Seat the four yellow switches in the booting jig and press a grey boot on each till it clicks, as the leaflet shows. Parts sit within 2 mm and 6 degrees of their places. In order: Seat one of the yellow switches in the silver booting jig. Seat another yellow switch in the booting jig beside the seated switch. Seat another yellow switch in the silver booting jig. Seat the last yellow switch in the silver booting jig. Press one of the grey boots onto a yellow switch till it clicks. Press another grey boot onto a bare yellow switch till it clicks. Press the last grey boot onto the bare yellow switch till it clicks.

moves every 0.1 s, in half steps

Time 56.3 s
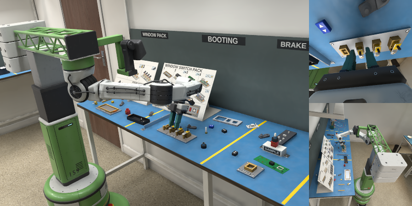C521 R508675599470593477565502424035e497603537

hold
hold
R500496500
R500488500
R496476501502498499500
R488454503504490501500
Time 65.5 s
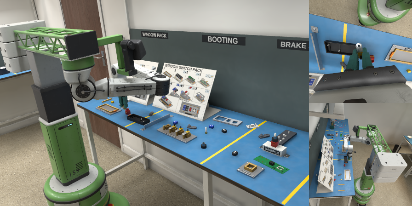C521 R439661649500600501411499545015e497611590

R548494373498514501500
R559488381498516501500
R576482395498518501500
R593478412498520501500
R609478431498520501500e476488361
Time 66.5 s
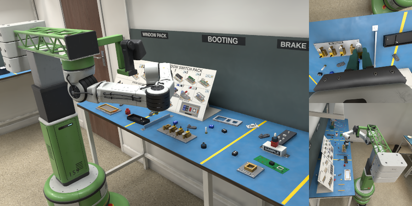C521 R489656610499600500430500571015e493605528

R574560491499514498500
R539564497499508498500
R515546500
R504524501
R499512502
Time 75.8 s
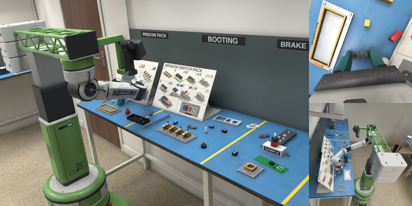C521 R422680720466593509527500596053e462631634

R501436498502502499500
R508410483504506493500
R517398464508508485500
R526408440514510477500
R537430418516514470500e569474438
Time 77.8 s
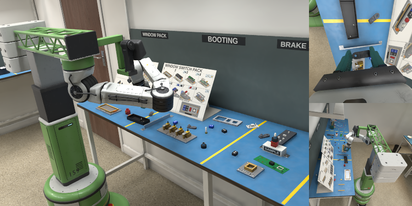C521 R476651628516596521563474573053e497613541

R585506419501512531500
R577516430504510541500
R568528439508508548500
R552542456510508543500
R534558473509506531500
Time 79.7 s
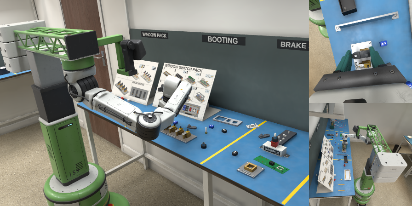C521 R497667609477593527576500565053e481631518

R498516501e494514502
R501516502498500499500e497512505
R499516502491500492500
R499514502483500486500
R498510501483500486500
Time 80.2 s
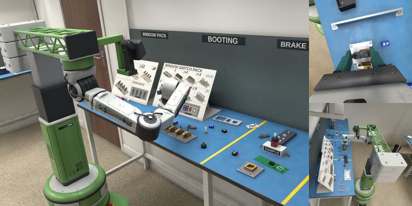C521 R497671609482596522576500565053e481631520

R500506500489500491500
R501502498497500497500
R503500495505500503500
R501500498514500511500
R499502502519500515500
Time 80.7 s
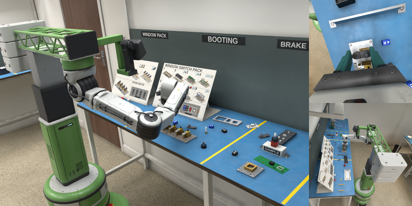C521 R497672608482596522576499565053e481631519

R499508502514500513500
R500514500
R500518500
R498516501
R500514500
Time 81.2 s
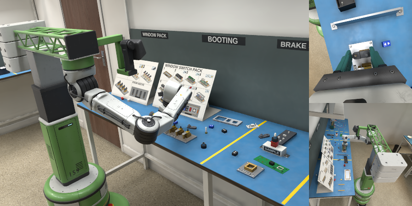C521 R497673609477593528576499565053e479635518

hold
R500506500
R498500501
R498498501
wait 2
R500498500500500500515
hold
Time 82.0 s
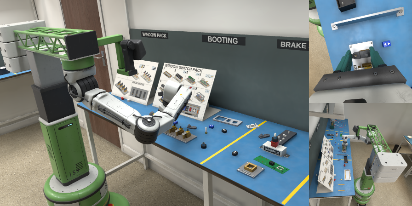C521 R497673609477593527576500565053e479634518

hold
hold
hold
hold
hold
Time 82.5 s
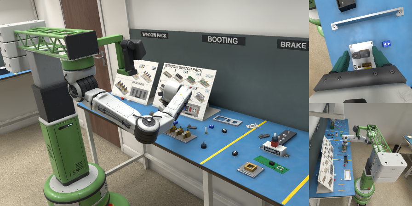C521 R497673609477593527576500565068e479634518

R500492500
R498478501
R497448505498498494500
R496424516497494488500
R490426545494488471500e547440538
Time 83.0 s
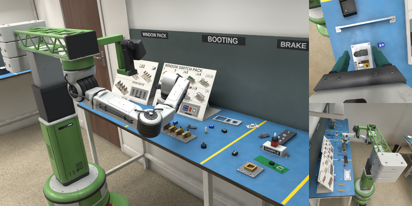C521 R497663610480595526575497566068e483628519

R482448574490482457500
R470472603493472460500
R461490618497466474500
R455500626499462488500
R452500629499460496500e533490634
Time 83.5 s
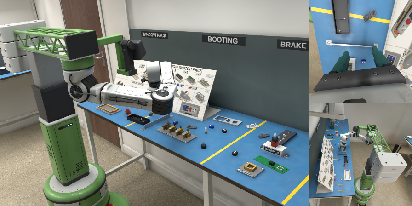C521 R487656639501598519550483585068e497616544

R449502625498460509500e519502636
R449506617496462522500e506510629
R453524597493468533500e494526614
R461546574490474538500
R475560543492482529500
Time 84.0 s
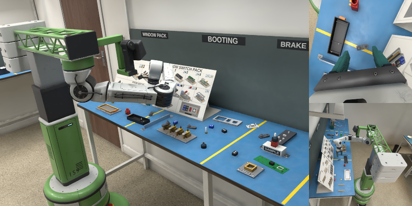C521 R476663665472596510525497597068e498620576

R489562520494490516500
R497546505
R498524501
R499508498
hold
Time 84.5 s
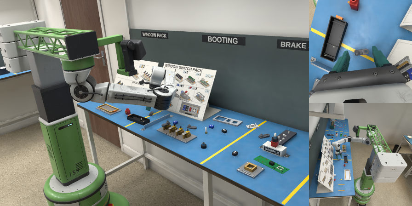C521 R475671666468594507522500598068e496625580

R500500500
hold
R500500500
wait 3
R500508500
R498516501500502500500
R498524501
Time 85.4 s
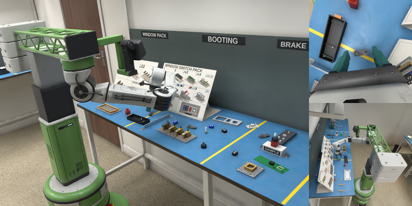C521 R475674666468594507523500597068e495626580

R500528500
R502530501
R500530500
R498522501
R500514500
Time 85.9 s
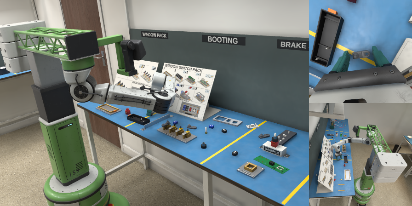C521 R475681666468594507523500597068e494630579

R500506500
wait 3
R500500500500500500460
R500500500500500500460
R500498500500500500460
R500498500
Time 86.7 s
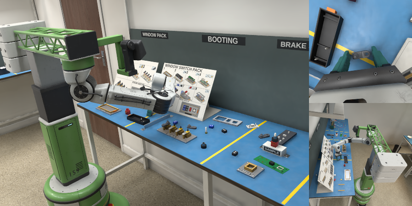C521 R475681666468594507523500597065e494630579

R500498500500500500460
R500500500500500500460
R500500500500500500490
R500500500500500500490
R500496500500500500490
R498488501
R499464498499504498500
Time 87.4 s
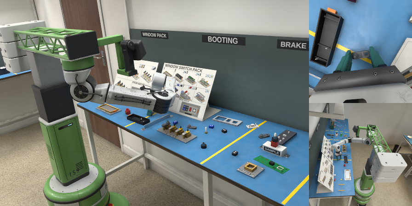C521 R475680666468594508523500597053e494630579

R503432495497514497500
R509418487493528492500e516456489
R516424475489544484500e516454477
R520442461490554480500
R522458454492560479500
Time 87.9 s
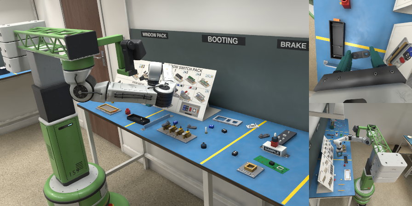C521 R478663661481598510551501586053e498619575

R523474450494562481500
R520482448496564485500
R517488445499566488500
R514492442500566492500e498500444
R510492441498566494500e497506447
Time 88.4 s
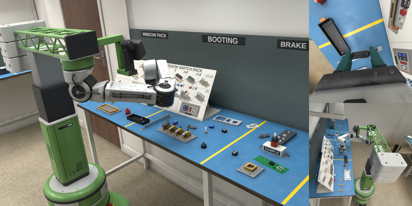C521 R483658647501599512590494544053e499614561

R508492441499566498500
R505490440499566498500
R501490439500566500500e495484447
R499490438500566500500e495470447
R499490438500566500500e493476448
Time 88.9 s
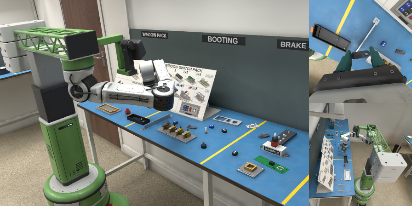C521 R484656631509599509599493486053e498612547

R497488440501566502500e493472446
R498488442502566501500e490462451
R498488444502566499500
R498490444502566499500
R501492446504566499500e484466453
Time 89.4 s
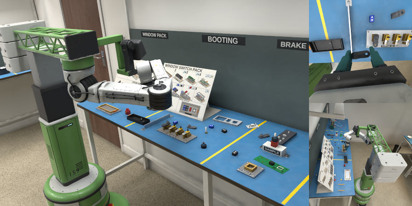C521 R483653616513599505574494433053e495606534

R506494448503566497500e485460454
R509494452503566497500
R512496457503566497500
R517500460503566497500
R523504464503566495500
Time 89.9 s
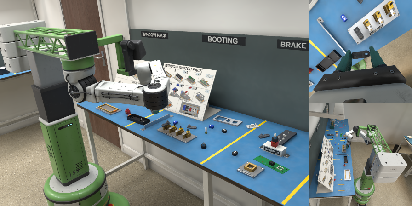C521 R486652604517599499522495403053e491601523

R530508468503566495500e490468480
R538510474501564496500
R544514479498564494500
R547522484498566492500
R551524489495564489500e513490523
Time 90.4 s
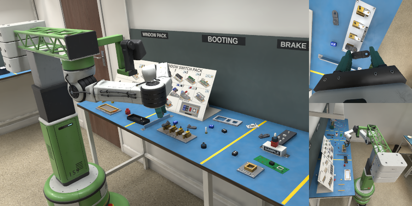C521 R496656597518598489464496407053e490598522

R554528493494562487500e516476533
R551530496494558485500e517484537
R539534499496548487500
R523526502499532488500
R508522500500516494500
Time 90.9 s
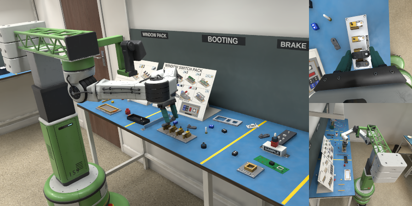C521 R508664596521595475425499433053e494597529

R500516500
R500512500
R500506500
R500504500
hold
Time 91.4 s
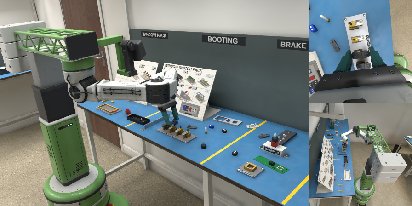C521 R508667596521595475424500435053e494598529

hold
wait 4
R499506502
R499512502
R498516501
R500516500
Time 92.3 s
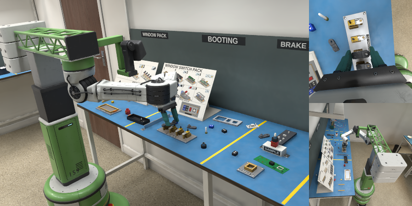C521 R508669596521595475424500435053e494600530

R502516499508498506500
R501514498517498514500
R501510498517500514500
R500508500511500509500
R499504502502500501500
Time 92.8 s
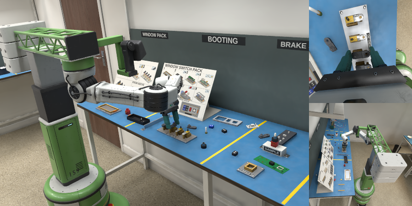C521 R508672596513598485425500434053e491604524

R495502504497500497500
R497500503486500489500
R500502500481500485500
R500508500486500489500
R498514501
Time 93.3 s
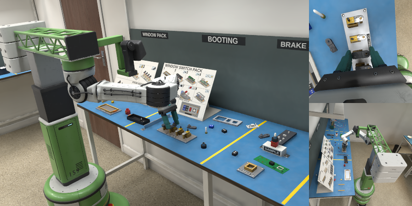C521 R508673596521595475424500434053e494602530

R500518500
R500518500
hold
R500516500
R500508500
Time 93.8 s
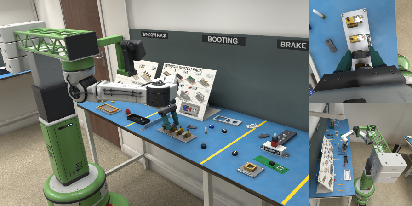C521 R508673596522594475424500435053e494602530

R500502500
R500500500
hold
hold
R500500500500500500515
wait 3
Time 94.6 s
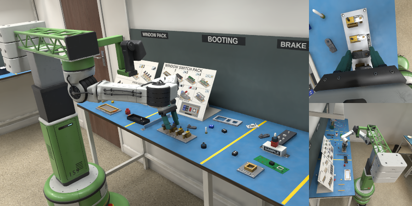C521 R508673596521594475424500434053e494602530

hold
hold
hold
hold
R500494500
R498486501
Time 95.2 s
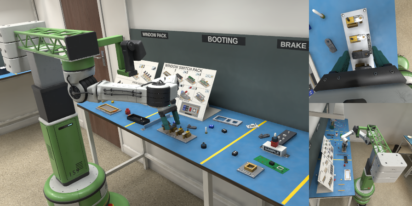C521 R508673596521594475424500434068e494602530

R501466502500496500500
R503440503501488502500
R512434505504472505500
R522450510507456508500
R529472514507444510500
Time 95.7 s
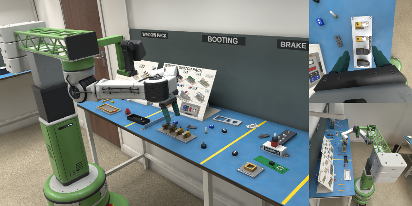C521 R510661598522596482438499421068e493594527

R534486515505440509500
R533494513504438507500
R531498514504438505500
R531500512503438503500
R529500514503438503500
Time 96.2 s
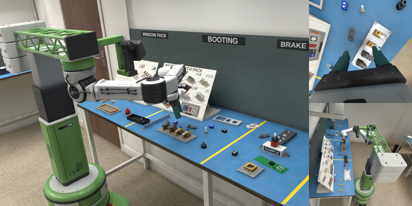C521 R518659601522598496483500401068e490594522

R529500512504438501500
R531500512504438499500
R531500512503438495500
R531500514503438495500
R531500514504440493500
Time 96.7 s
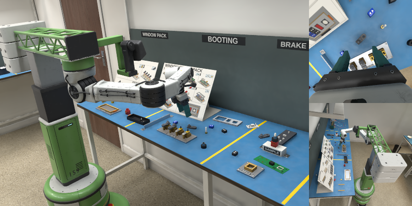C521 R526659605520597512544502410068e489597520

R531502514506440492500
R529512514505440490500
R529526514505442490500
R524540510506452492500
R514552506505468494500
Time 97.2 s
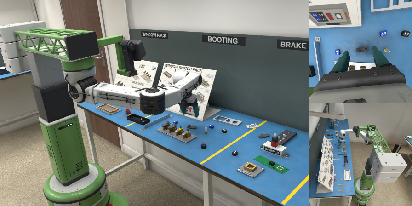C521 R534664608517595526582501443068e488605518

R505548503503482495500
R501530502
R500512500
hold
R498502501
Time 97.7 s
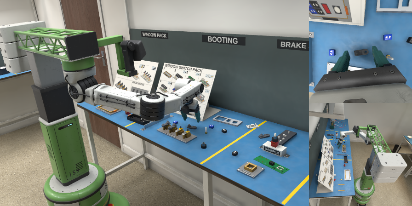C521 R535671609517594529586500449068e487610518

hold
hold
hold
R500506500500502500500
R500516500
R498526501500502500500
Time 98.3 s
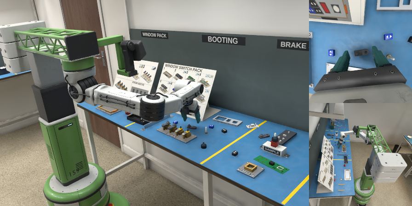C521 R535672609517594529586500449068e487611518

R498528501
R500528500
R500528500
R500522500
R500514500
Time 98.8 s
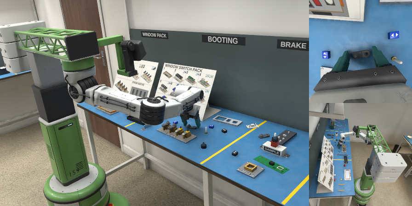C521 R535680609518594529586500448068e487615519

R500506500
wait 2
R500498500500500500460
R500498500500500500460
R500498500500500500460
hold
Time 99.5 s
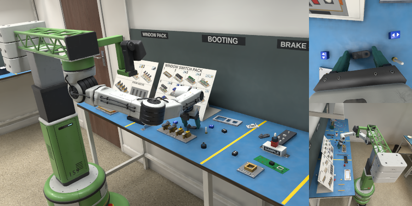C521 R535681609518594529586500448067e487615519

R500500500500500500460
R500500500500500500460
R500500500500500500490
R500500500500500500490
R500498500500500500490
R500492500
R500480500
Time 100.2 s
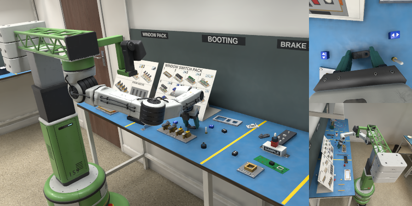C521 R535681609518594529586500448053e487615519

R498450499500504500500
R497424497499512502500
R491412492495526506500
R487418485495542510500
R479442479495552510500
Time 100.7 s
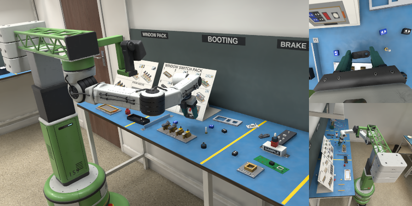C521 R533663607519595523575501433053e488603518

R478470475495558510500
R478490475494560508500e501480498
R478498475494560508500e502488501
R478500475495560506500
R479500477497562503500
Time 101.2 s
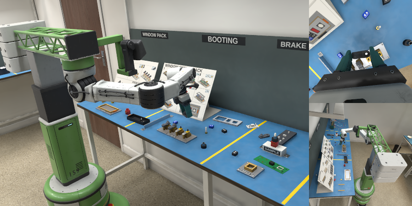C521 R528659601520597510535502407053e488597518

R479500477496562501500
R479500477496560501500
R479498477496560499500
R479500477497562497500
R479500477496562495500
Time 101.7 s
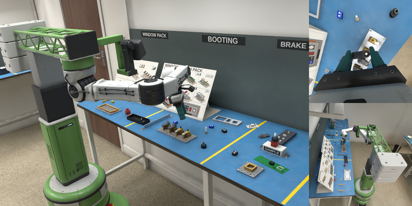C521 R522659594522597493475499403053e488594519

R478500475496560493500
R478502475495558491500
R478508475493558490500
R482520480493550490500
R488530487495538491500
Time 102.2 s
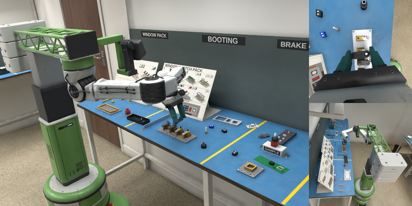C521 R517661588522595477431499428053e490593521

R494528493498522494500
R497520497
R498512499
R500508500
hold
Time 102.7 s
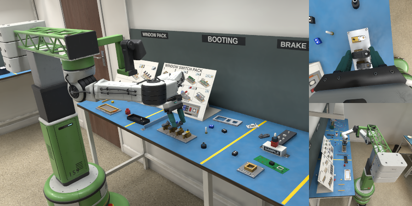C521 R516666587522594474424500435053e490596522

R500502500
hold
hold
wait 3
R500506500
R500514500
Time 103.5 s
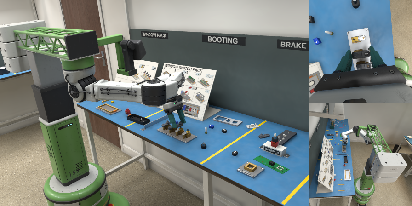C521 R516667587522594474424500435053e490597522

R500518500
R500516500501500502500
R500516500509500508500
R502514499517500514500
R501510498517500514500
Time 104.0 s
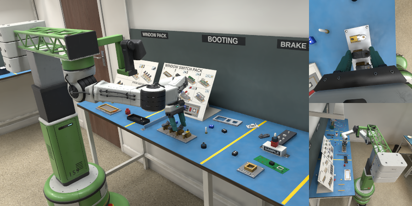C521 R516672587516597481424500435053e489601519

R500506500511500509500
R497504503505500503500
R497502505496500495500
R497502503486500489500
R501502502481498485500
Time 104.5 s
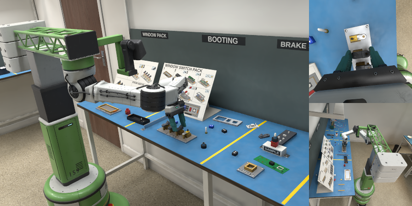C521 R516673587519596478424500435053e489602519

R500508500486498489500
R500514500494500495500
R499518498
R499518498
hold
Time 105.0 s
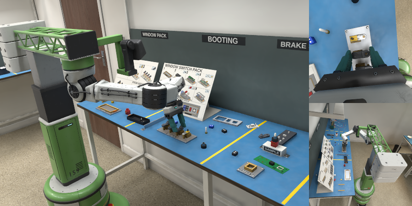C521 R516673587523594475424501435053e490601522

hold
R500510500
R500502500
R500500500
hold
hold
R500500500500500500515
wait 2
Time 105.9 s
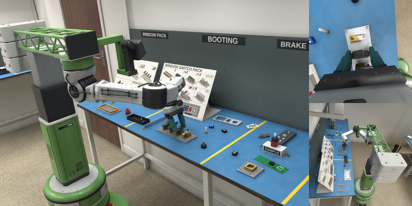C521 R516673587522594474424500435053e490600522

hold
hold
hold
hold
hold
R500496500
